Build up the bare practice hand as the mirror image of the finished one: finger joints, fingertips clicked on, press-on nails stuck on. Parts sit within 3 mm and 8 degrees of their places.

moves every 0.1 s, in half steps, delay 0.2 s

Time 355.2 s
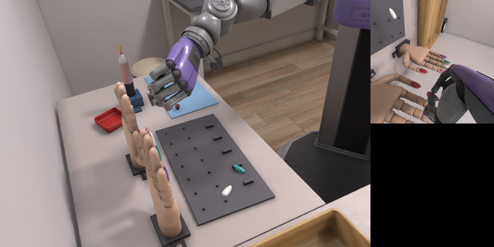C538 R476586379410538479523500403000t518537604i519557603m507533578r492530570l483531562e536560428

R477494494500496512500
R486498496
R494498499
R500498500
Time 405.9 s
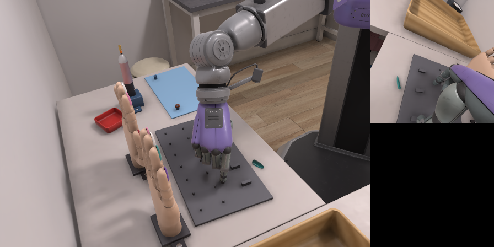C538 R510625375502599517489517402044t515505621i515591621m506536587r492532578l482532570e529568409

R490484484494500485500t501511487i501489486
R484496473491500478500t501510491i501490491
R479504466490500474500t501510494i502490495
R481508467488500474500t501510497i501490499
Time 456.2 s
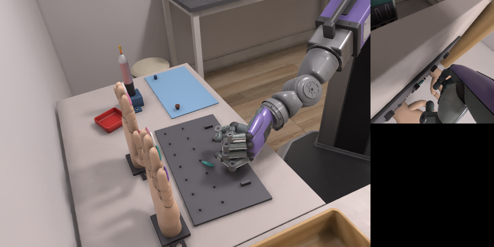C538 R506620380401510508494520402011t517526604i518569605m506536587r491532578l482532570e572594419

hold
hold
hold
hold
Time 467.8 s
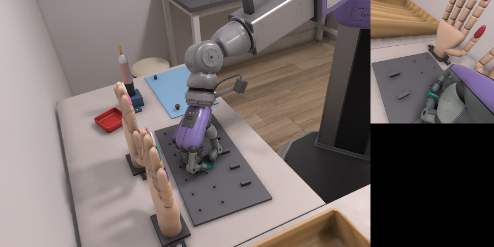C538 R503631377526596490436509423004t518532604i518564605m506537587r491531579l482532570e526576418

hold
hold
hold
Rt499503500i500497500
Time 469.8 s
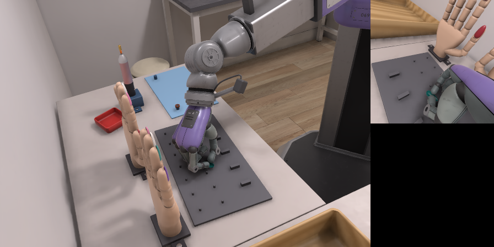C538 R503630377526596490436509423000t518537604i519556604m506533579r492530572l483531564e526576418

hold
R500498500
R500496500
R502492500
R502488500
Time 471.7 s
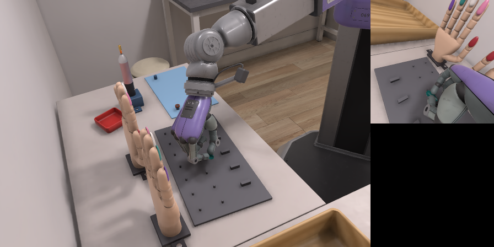C538 R503624377523597492437509423000t518537605i520556604m507533578r492530570l483531563e527570418

R508494501515490535500
R508494501517490537500
R508494501517490537500
R510494501517490537500
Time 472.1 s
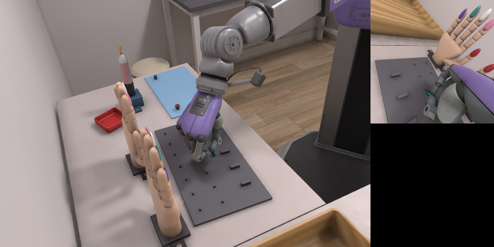C538 R503623377503600501441503420000t518537605i520556604m507533578r492530570l483531563e536568415

R510494501517488537500
R510494501517488537500
R508496501515490537500
R508496503515490537500
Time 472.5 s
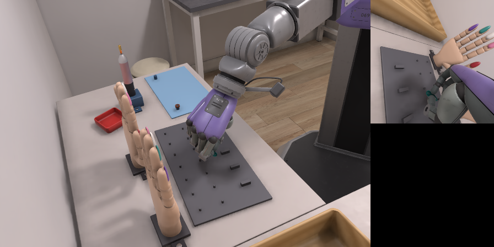C538 R504622378477596512447498415000t518537604i520556604m507533578r492530570l483531563e547569413

R508496503517490537500
R508498503517490537500
R508498503514490539500
R507498505515490537500
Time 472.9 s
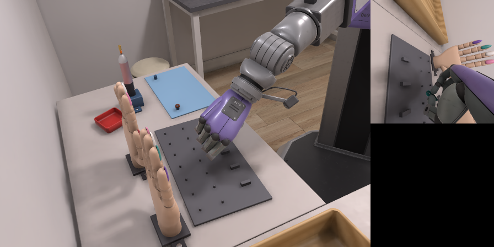C538 R505621378452585519454494411000t518537604i520556604m507533578r492530570l483531563e557572411

R507498505517490537500
R507500505517490537500
R506498503516488539500
R505498505517488537500
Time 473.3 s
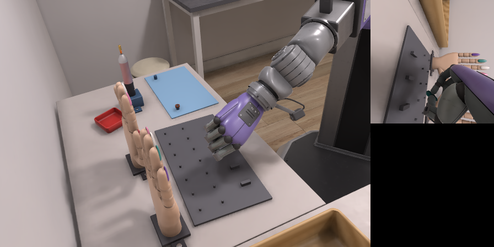C538 R505620379430568524462493408000t518537604i520556604m507533578r492530570l483531563e565578411

R505500505517490537500
R505500505517490537500
R505500507516490539500
R505500507516490539500
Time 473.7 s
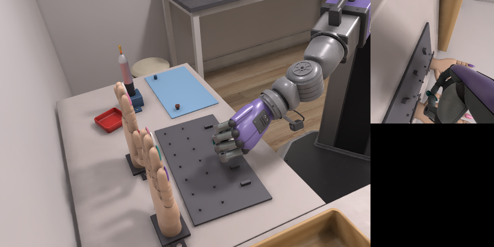C538 R506619380414544524471495404000t518537605i520556604m507533578r492530570l483531563e571586412

R503500507517490537500
R503502505515490535500
R501504504514490530500
R502512502509494520500
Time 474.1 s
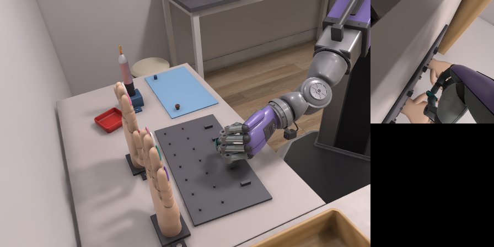C538 R507619381404517521479500402000t518537605i520556604m507533578r492530570l483531563e575595415

R500518502504498511500
R500514502
hold
hold
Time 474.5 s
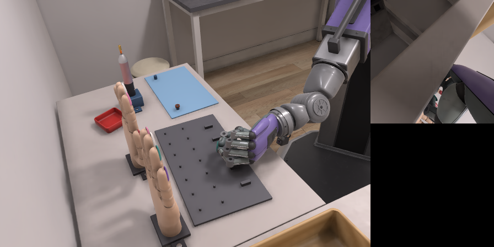C538 R507620381401501517483503402000t518537605i520556604m507533578r492530570l483531563e575603416

hold
hold
R498500500
hold
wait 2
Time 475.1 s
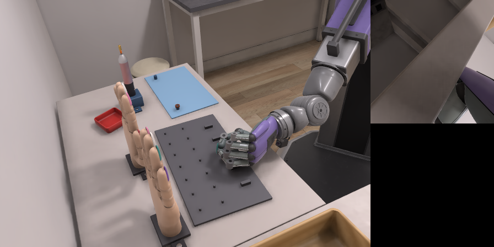C538 R507621381401501517483503402000t518537605i520556604m507533578r492530570l483531563e575604416

R500506502500498500500
R504514501
R510516501
R518512501i500498499r500500499
R524508500t500501500i500499500r500500499
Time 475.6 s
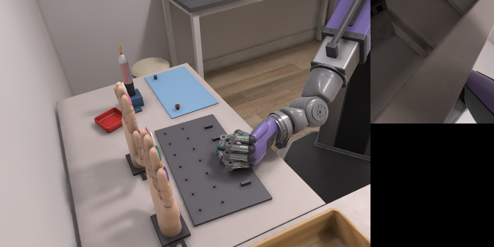C538 R507623381401501516484503401000t518537605i520556604m507533578r492530570l483531563e575605416

R529504498t500499500i500501500r499500500
R529500498r499500500
R528496500t500498500r500500499
R526490500t500496500i499505501m500501503r500500503l500500502
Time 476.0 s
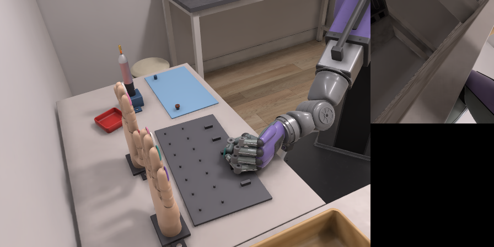C538 R511625380401501516484503401000t518537605i519556604m507533578r492530570l483531563e579606416

R524482500t500493499i499508501m500502506r500501503l500501506
R520474499t500491500i498510501m500502507r500500504
R514470500t500494501r500501503l500501505
R508476499t500498500m500501503r500501503
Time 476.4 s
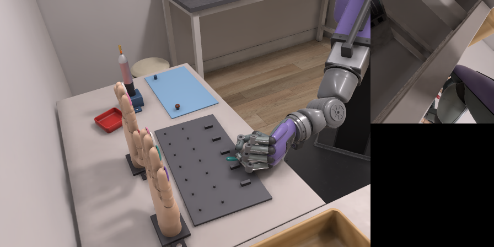C538 R517623380401501516484503401000t518533604i519561605m507534580r492530573l482531565e584605416

Rm500501502l500501502
Rl500501502
hold
hold
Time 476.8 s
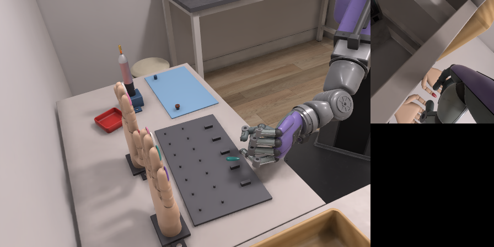C538 R519619380401501516484503401009t518527604i518567605m507536586r492531577l482532569e586601416

R500494500490502497500t500497500i500504500
R502486498481506493500t499494501i499507500
R505482497473512492500t499491502i499510500
R505482495469514491500t498489503i498510503
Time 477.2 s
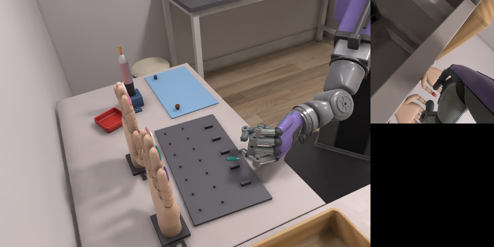C538 R519618380402503517483500401012t518526604i517569605m507536586r492531578l482532570e586601416

R503482494465516489500t498488508i498511508
R503482494465516489500t499488512i499511512
R503484496465516489500t499490513i499509513
R503486496465516489500t500494508
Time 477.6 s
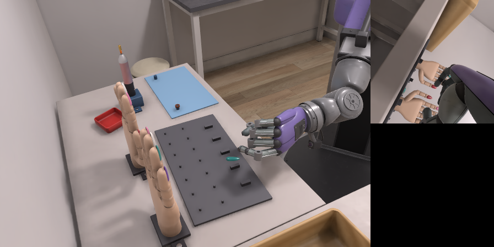C538 R520615379404515525472480406031t516513610i515583611m507536586r492531578l482532570e587598412

R501486496465518489500
R501488496466518487500
R501488494466518487500
R501488496465518489500
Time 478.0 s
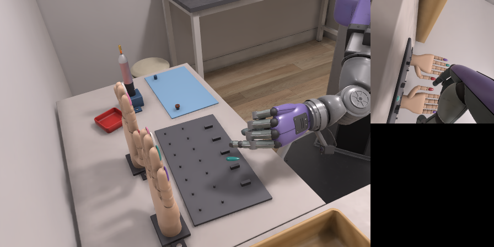C538 R521613378410530531459461418043t515505621i514590622m507536586r492531578l482532570e589595407

R501490496467520489500
R500490498467520489500
R500492498468520487500
R498492498468520487500
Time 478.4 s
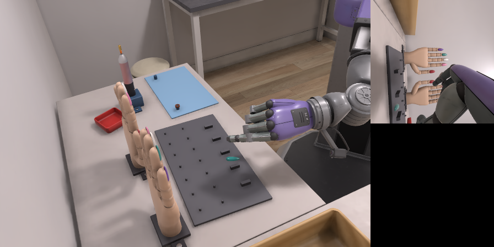C538 R521612377417545533445447435043t515505621i514590622m507536586r492531578l482532570e589591402

R496492497468522487500
R496494497470522487500
R498494498470522487500
R498496498470524487500
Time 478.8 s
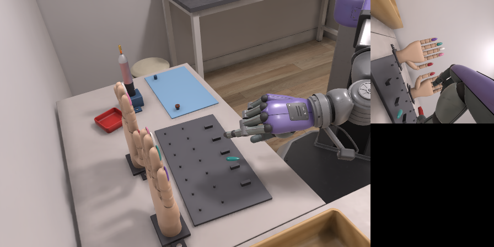C538 R521611376427560532432440458043t515505621i514590622m507536586r492531578l482532570e588587397

R498496498470524487500
R496498497472524488500
R496498497472524488500
R496498499472526488500
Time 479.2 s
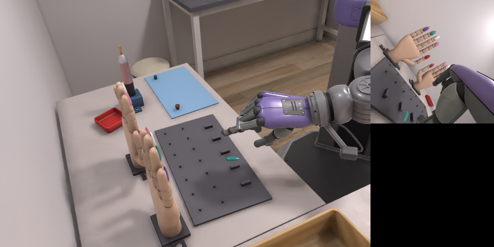C538 R521611375439573529421441483043t515505621i514590622m507536586r492531578l482532570e586583391

R496500499472526486500
R496500499472526486500
R494500499474528486500
R494500499476528486500
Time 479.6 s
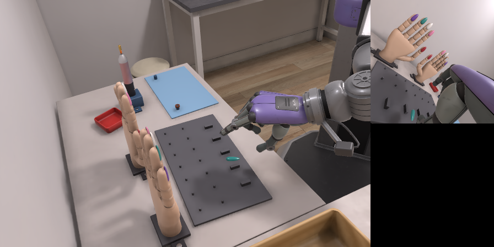C538 R521611375451584523415448509043t515505621i514590622m507536586r492531578l482532570e582578386

R494502499476528484500
R496502499476528484500
R496502499478528485500
R496504499478528485500
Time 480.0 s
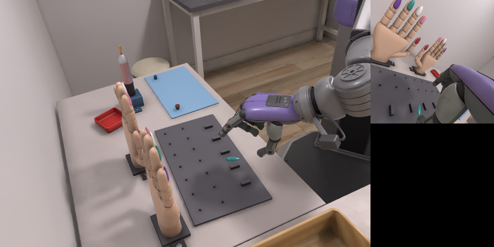C538 R520612374464592516415461534043t515505621i514590622m507536586r492531578l482532570e577573382

R494504499478528485500
R494504501480530485500
R494506501482530483500
R494506499482530483500
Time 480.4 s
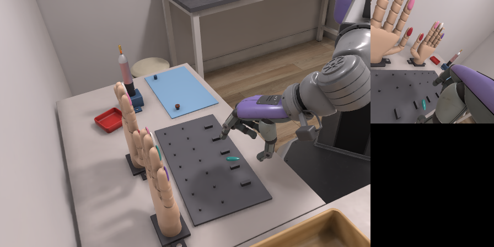C538 R520614373476597507421477556043t515505621i514590622m507536586r492531578l482532570e570569379

R494506499482530483500
R494506499482530483500
R494506501485530482500
R494506499485530482500
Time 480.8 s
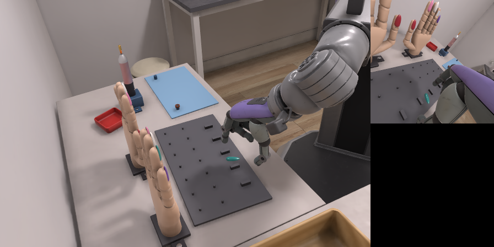C538 R519615372488599498433493574043t515505621i514590622m507536586r492531578l482532570e562565376

R494506499487528482500
R494506501489528480500
R496506501491524482500
R498504502492520487500
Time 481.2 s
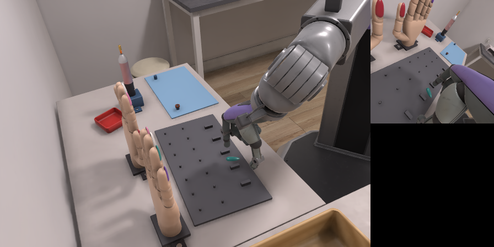C538 R519617372500599489450509586043t515505621i514590622m507536586r492531578l482532570e552563375

hold
R500498500499504496500
hold
R500498502500500500500
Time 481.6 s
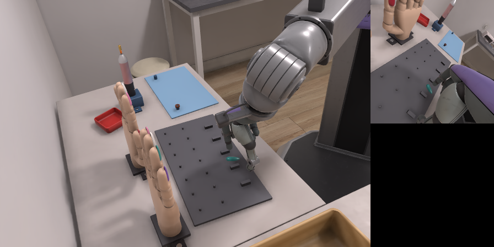C538 R518618371506599484461517591043t515505621i514590622m507536586r492531578l482532570e546562375

hold
R500504502
R498514502
R497522504498498500500
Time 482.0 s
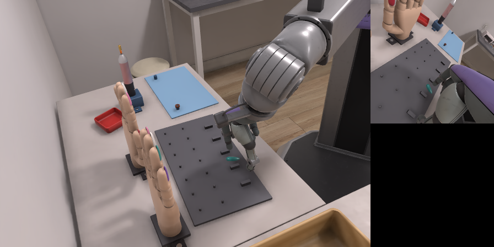C538 R518618371507599485462517591043t515505621i514590622m507536586r492531578l482532570e545562375

R497524504
R500522502
R500516502
R500510502
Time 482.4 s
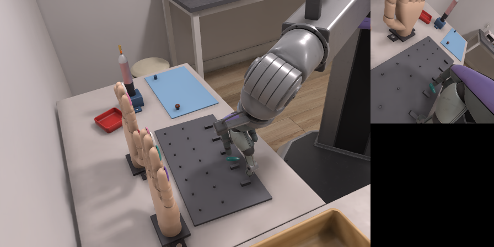C538 R518623372507598484461518590043t515505621i514590622m507536586r492531578l482532570e545565375

R500506502
R498504502
R491502503i501500499
R483502506
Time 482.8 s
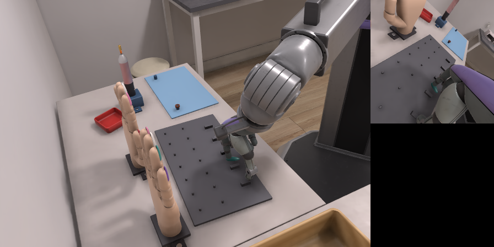C538 R518625371507598484461517590043t515505621i514590622m507536586r492531578l482532570e545567375

R475502506
R471500506i501501500
R469500505i501502500
R473500506
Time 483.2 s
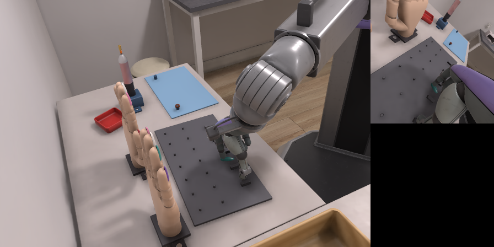C538 R514625372507598484461517590042t515505621i515589621m507536586r492531578l482532570e542567375

R477500507
R485500504
hold
hold
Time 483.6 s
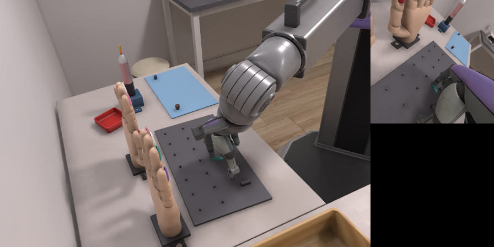C538 R509625373507598484461517590043t516505621i516590621m507536586r492531578l482532570e537567376

Ri500501501
hold
R500500502t499500499i499499498
R500492502500502502500t499505493i499495492
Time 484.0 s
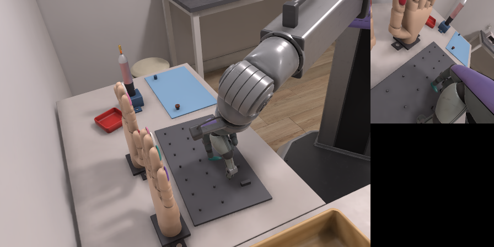C538 R508625373507599484461517590043t515505621i516590621m507536586r492531578l482532570e536567376

R501484504499506504500t500508488i500491487
R505486509501514508500t501511488i501490486
R506494515500522512500t502510490i502490490
R507500519502528516500t502510494i502490495
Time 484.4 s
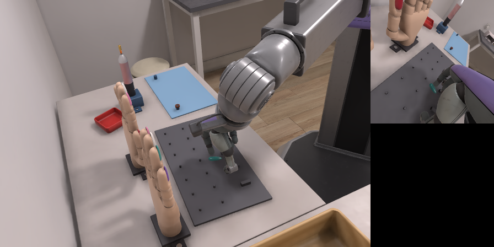C538 R508623374504599484463516592032t515512612i515583612m507536586r492531578l482532570e537566376

R507502523503532519500t501510497i501490499
R509504524503534519500t500511498i501491499
R509506522501534518500t500506500
R507506519502532516500t501500499i501495499
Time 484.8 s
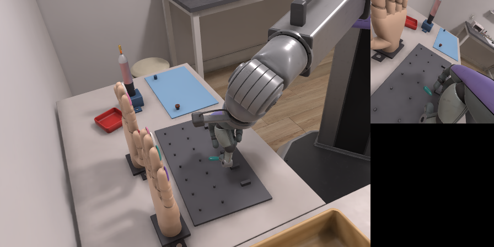C538 R509623377490598486481512597014t517524605i517570605m507536586r492531578l482532570e540567377

R504504517502528514500t500499500
R502504512502520510500t500501500i500498500
R501504508503512509500t500503500
R501502504501506504500t500501500i500498500
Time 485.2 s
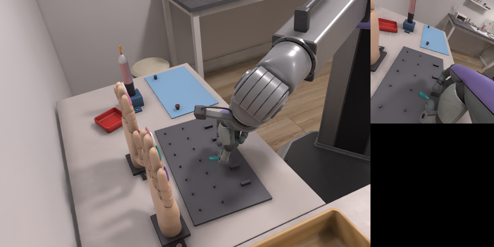C538 R510625381476597491501510600008t517528604i518565604m507536586r492531578l482532570e542570377

Rt500501499i500497499m500499497r500499497l501500498
Ri500499500m500500501r499500500l500500501
Rt500502500i500501500
Rr500500501
R494502501
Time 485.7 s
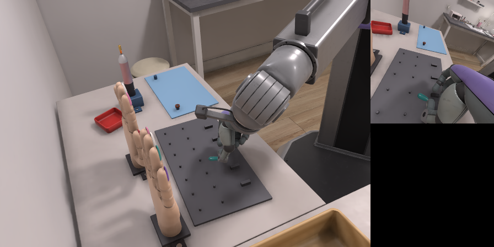C538 R510625382473596493505509599004t517530603i518563604m507535585r491531577l482532569e542572376

R482510501498496500500
R478518501498494500500
R482520501500492498500
R490518502500494498500
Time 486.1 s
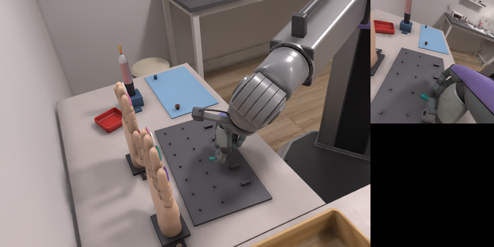C538 R508627382473596492503510600003t517532604i518564605m507536587r491531578l481532571e541572376

R495516503
R500514502
R502510500
R502508500
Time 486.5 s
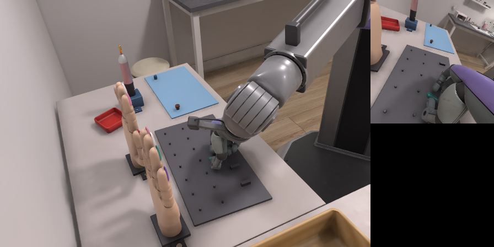C538 R506631382475596491500509600003t517532604i518564604m507536587r491531578l481532571e539576377

Ri499502502
Rt500503500i500499502
Rt500505500i500497501
hold
Rt500504500i500497501
